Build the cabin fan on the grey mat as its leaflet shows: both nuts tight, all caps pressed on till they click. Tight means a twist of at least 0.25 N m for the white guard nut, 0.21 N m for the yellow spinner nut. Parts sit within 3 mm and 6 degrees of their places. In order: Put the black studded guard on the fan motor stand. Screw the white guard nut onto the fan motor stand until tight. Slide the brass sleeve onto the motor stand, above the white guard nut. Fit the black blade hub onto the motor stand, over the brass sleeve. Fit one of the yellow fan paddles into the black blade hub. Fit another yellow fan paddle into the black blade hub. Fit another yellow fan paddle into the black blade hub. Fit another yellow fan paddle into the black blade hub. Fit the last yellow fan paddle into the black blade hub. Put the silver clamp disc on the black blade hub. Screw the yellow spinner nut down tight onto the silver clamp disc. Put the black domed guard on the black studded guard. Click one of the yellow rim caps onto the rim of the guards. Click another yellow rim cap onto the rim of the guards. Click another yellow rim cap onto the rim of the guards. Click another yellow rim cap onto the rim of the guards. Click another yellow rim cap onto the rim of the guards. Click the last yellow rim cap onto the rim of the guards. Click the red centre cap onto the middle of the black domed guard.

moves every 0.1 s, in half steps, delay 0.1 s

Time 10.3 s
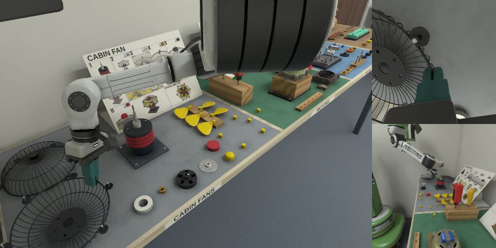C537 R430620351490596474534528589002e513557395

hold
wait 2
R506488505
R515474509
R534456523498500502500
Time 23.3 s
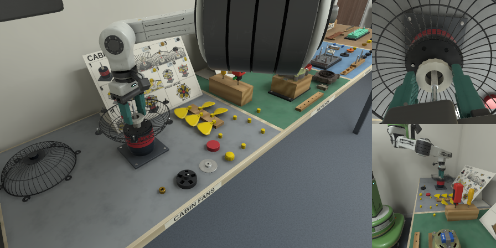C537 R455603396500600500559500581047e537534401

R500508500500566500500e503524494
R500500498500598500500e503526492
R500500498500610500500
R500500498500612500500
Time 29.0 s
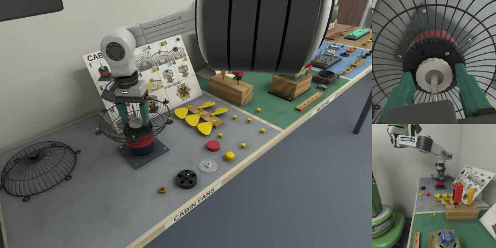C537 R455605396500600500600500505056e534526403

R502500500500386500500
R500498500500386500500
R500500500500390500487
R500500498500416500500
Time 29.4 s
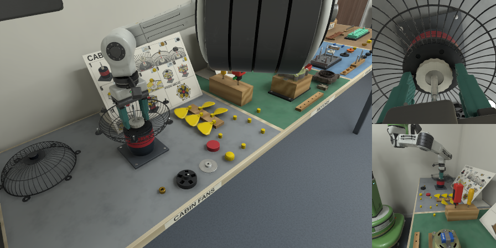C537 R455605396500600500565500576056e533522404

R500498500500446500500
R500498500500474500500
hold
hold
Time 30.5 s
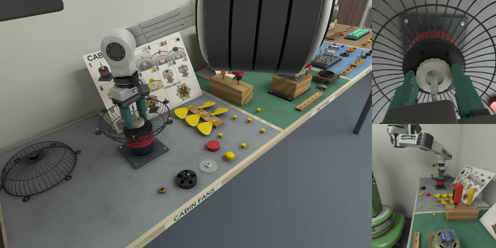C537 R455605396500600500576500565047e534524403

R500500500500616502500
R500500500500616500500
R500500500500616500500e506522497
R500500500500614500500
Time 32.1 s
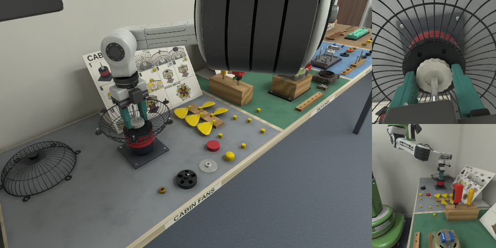C537 R455606396500600500413500450047e537543399

R500500496498614500500
R500500496500614500500
R500500496500614500500e500540484
R500500496498614502500
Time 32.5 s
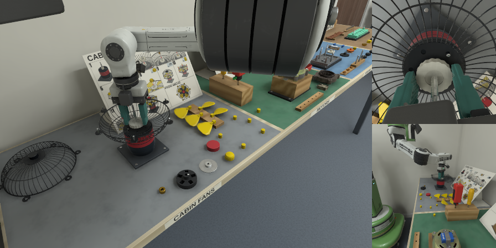C537 R455606396500600501405500530047e537550396

R500500498498614502500
R500500498498610500510
R500500498500584500509
R500500498500554500500
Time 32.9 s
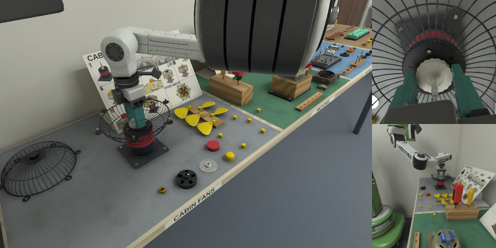C537 R455606396500600500454500589047e537557393

R498500498498526500500
hold
R500498500
hold
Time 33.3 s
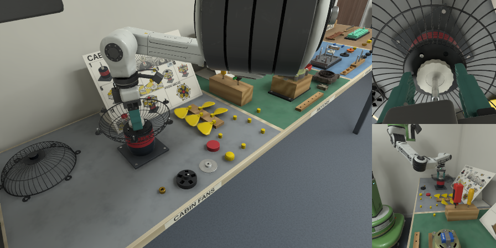C537 R455606396500600500470500595056e537558392

hold
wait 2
R500500500502454500500
R500500500502408500500
R500500498500388500500e505466515
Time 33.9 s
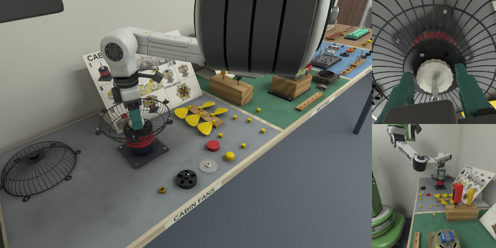C537 R455606396500600500450500587056e537555394

R500498500498386500500
R500498500498386500500
R500500500500386500500
R500500498500386502500
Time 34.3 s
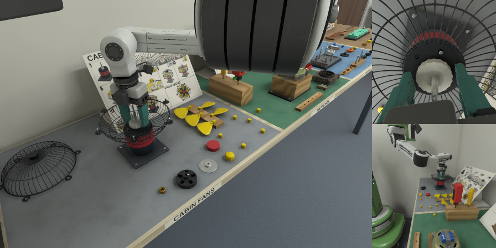C537 R455606396500600500403500522056e537547397

R500498498500386502500
R500498500500386500500e499474510
R498498500500384500500
R500500500500384500500
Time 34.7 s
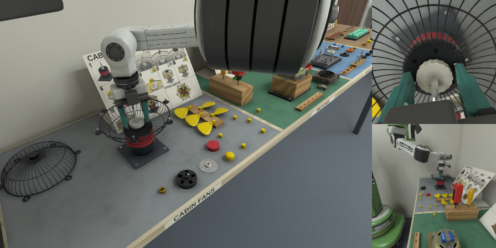C537 R455606396500600500418500443056e537541400

R502498500500386500500
R500500498500386500500
R498500500500386500500
R500500500500386500500e498482504
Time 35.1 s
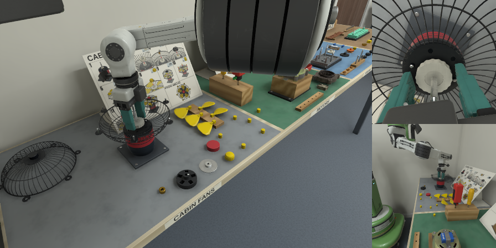C537 R455606396500600500487500401056e536534401

R500498500500386500500
R500498498500386500500
R500500500498386500500
R502500500498386500500
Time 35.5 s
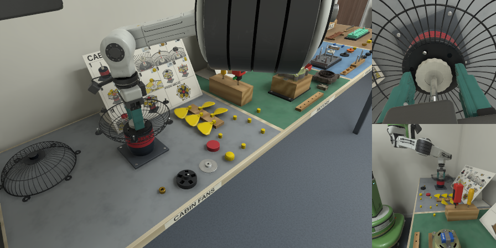C537 R455606396500600500564500423056e535529402

R502498500500386500500e502486502
R500498498500384500500
R500500500500384500500
R500500500500386500500
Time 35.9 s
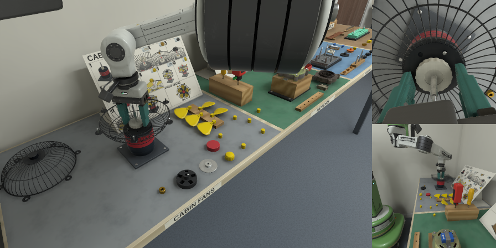C537 R455606396500600500600500496056e534526403

R500500500500386500500
R500498500500386500500
R500498500500390500487e496490502
R500498500500416500500
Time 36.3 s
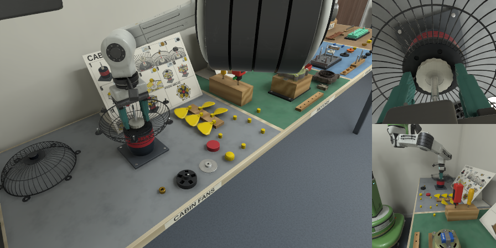C537 R455606396500600500571500570056e533522404

R500500500500446500500
R500500500500474500500
hold
hold
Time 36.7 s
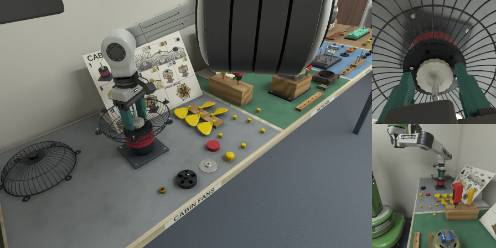C537 R455606396500600500543500590056e533522404

hold
hold
hold
hold
R500498498498546500494
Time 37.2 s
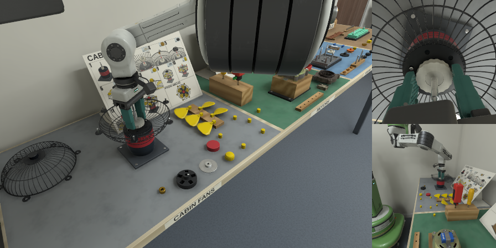C537 R455606396500600500543500590047e533522404

R500498498498592500500
R500500498500614500500e508520497
R500500498500614500500
R500500498500614502500
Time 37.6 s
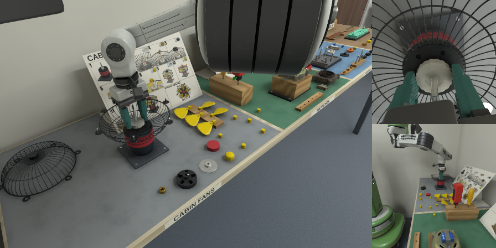C537 R455606396500600501588500548047e534525403

R500500498500616502500
R500500498498616500500
R500498498498616500500
R500500498500616500500e504522496
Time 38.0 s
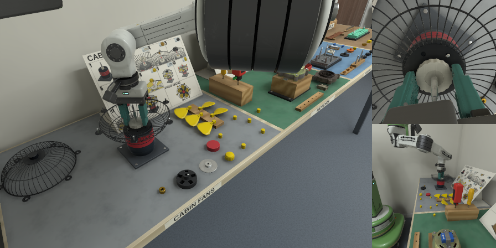C537 R455606396500600500595500468047e535528403

R500500498500616500500
R500500498500614500500
R500500500500614500500e507526495
R502500498500616500500
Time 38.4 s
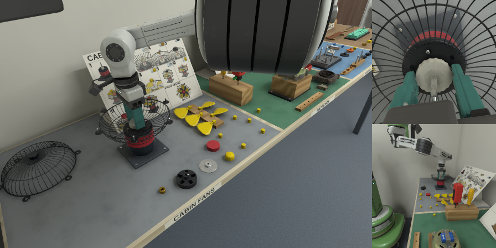C537 R454606396500600500541500409047e535532402

R502498498500616500500
R502500498500616500500
R502500498498616500500e505532490
R500500498498614500500
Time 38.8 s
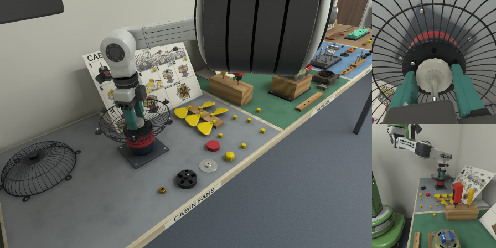C537 R455606396500600500460500409047e537538400

R500500498500614500500
R500500498500616500500
R500500498500616500500e505540486
R500500498500616500500
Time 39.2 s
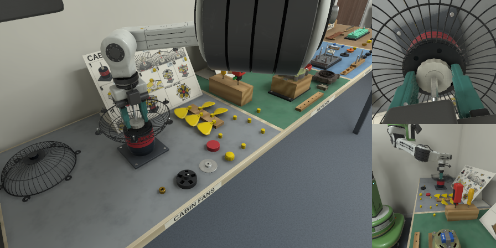C537 R455606396500600500405500468046e537544398

R500500498500616500500
R500500498500614500500
R500500498500614502500
R500500498500616502500
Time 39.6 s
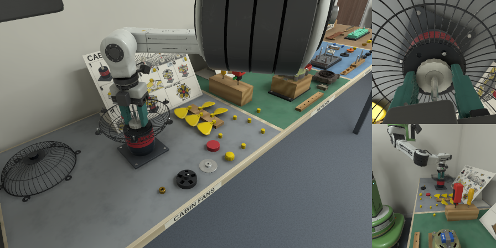C537 R455606396500600500412500548046e537551396

R500500498498612502510
R500500498498586500500
R500500498500554500500
R500500498500526500500
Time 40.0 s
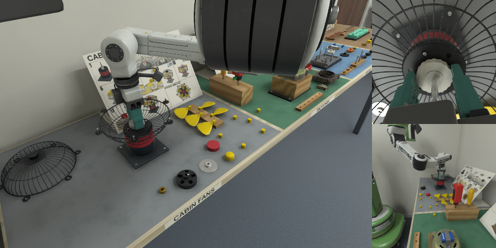C537 R455606396500600500463500593046e537557393

hold
hold
hold
hold
hold
